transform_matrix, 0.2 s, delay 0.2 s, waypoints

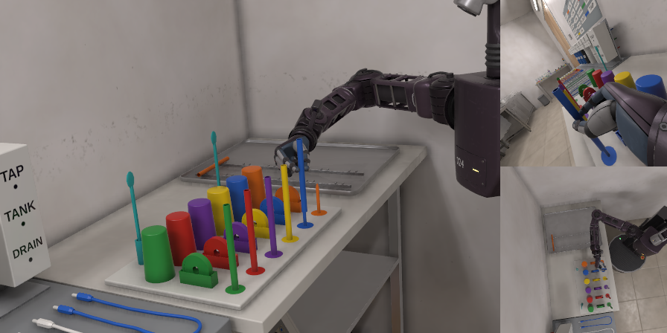R 439 -124 141, -9 94 -32, 100 9 -1, 2, tips 13 27 104, 14 47 105, 6 37 55, -8 35 49, -18 34 44. Base. Camera 765 1157 555, -16 -94 -29, -98 20 -9
matrix: -0.020 0.996 -0.090 0.439 0.320 0.092 0.943 -0.124 0.947 -0.010 -0.321 0.141; gripper: 0.002; thumb: 0.013 0.027 0.104; index: 0.014 0.047 0.105; middle: 0.006 0.037 0.055; ring: -0.008 0.035 0.049; little: -0.018 0.034 0.044
base: 0.000 0.000 0.000

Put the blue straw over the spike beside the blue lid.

matrix: -0.023 0.997 -0.079 0.439 0.318 0.082 0.945 -0.124 0.948 -0.003 -0.319 0.108; gripper: 0.000; thumb: 0.014 0.035 0.102; index: 0.015 0.039 0.102; ring: -0.008 0.035 0.048; little: -0.017 0.033 0.045
